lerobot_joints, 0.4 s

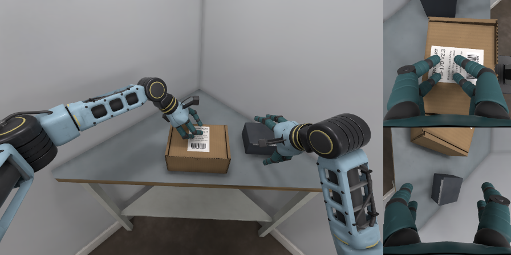R joints 12 21 -6 134 26 -102 10, 481 -206 186, 60 16 -79, 76 20 62, 112, tips 18 -66 131, 19 67 131, -19 66 131, -19 -66 131. L joints 76 28 -84 75 102 -59 42, 565 13 125, 7 -57 -82, -100 -7 -4, 22, tips 19 19 131, 19 -19 131, -19 -19 131, -19 19 131. Torso joints 721. Base. Head 3 47. Camera 131 3 601, 68 4 -73, 5 -100 0
{"right_j1.pos": 12.4, "right_j2.pos": 21.4, "right_j3.pos": -6.2, "right_j4.pos": 134.0, "right_j5.pos": 25.7, "right_j6.pos": -101.8, "right_j7.pos": 10.0, "right_grip.pos": 100, "right_thumb_x.pos": 18.4, "right_thumb_y.pos": -66.1, "right_thumb_z.pos": 131.0, "right_index_x.pos": 18.6, "right_index_y.pos": 66.6, "right_index_z.pos": 131.0, "right_middle_x.pos": -18.6, "right_middle_y.pos": 66.3, "right_middle_z.pos": 131.0, "right_ring_x.pos": -18.6, "right_ring_y.pos": -66.1, "right_ring_z.pos": 130.9, "left_j1.pos": 76.0, "left_j2.pos": 28.0, "left_j3.pos": -83.8, "left_j4.pos": 74.7, "left_j5.pos": 101.6, "left_j6.pos": -58.9, "left_j7.pos": 42.1, "left_grip.pos": 20, "left_thumb_x.pos": 18.7, "left_thumb_y.pos": 19.2, "left_thumb_z.pos": 131.3, "left_index_x.pos": 18.6, "left_index_y.pos": -19.2, "left_index_z.pos": 131.2, "left_middle_x.pos": -18.6, "left_middle_y.pos": -19.0, "left_middle_z.pos": 130.9, "left_ring_x.pos": -18.6, "left_ring_y.pos": 18.8, "left_ring_z.pos": 130.9, "t1.pos": 721.0, "forward.pos": 0.0, "left.pos": 0.0, "turn_left.pos": 0.0, "pan.pos": 3.1, "tilt.pos": 46.9}

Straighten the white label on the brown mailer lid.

{"right_j1.pos": 12.6, "right_j2.pos": 21.3, "right_j3.pos": -6.6, "right_j4.pos": 133.9, "right_j5.pos": 25.5, "right_j6.pos": -102.0, "right_j7.pos": 10.1, "right_grip.pos": 100, "right_thumb_x.pos": 18.4, "right_thumb_y.pos": -65.7, "right_thumb_z.pos": 130.9, "right_index_x.pos": 18.6, "right_index_y.pos": 65.7, "right_index_z.pos": 131.4, "right_middle_x.pos": -18.6, "right_middle_y.pos": 65.4, "right_middle_z.pos": 131.3, "right_ring_x.pos": -18.6, "right_ring_y.pos": -65.4, "right_ring_z.pos": 131.1, "left_j1.pos": 76.1, "left_j2.pos": 28.1, "left_j3.pos": -83.8, "left_j4.pos": 74.8, "left_j5.pos": 101.5, "left_j6.pos": -59.0, "left_j7.pos": 42.2, "left_grip.pos": 23, "left_thumb_x.pos": 18.7, "left_thumb_y.pos": 25.2, "left_thumb_z.pos": 131.3, "left_index_x.pos": 18.6, "left_index_y.pos": -25.3, "left_index_z.pos": 131.2, "left_middle_x.pos": -18.6, "left_middle_y.pos": -25.6, "left_middle_z.pos": 131.5, "left_ring_x.pos": -18.6, "left_ring_y.pos": 26.3, "left_ring_z.pos": 131.9, "t1.pos": 720.6, "forward.pos": 0.0, "left.pos": 0.1, "turn_left.pos": 0.0, "pan.pos": 3.1, "tilt.pos": 46.9}
